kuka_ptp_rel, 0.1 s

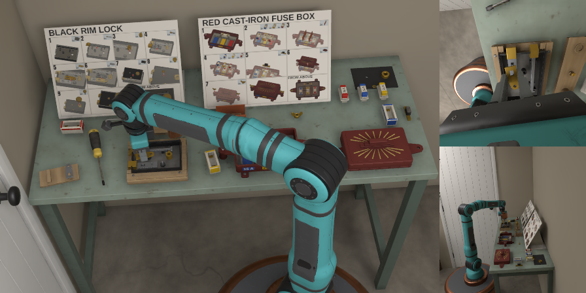R joints -76 -3 105 -1 78 136, 201 546 88, 1 -1 -100, 87 50 0, 21. Camera -770 -70 1521, 58 22 -78, 31 -95 -4

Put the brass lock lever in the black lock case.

PTP_REL {A1 0.20, A2 -0.07, A3 0.88, A4 -0.10, A5 -0.57, A6 1.14}
GRIP(0.4)
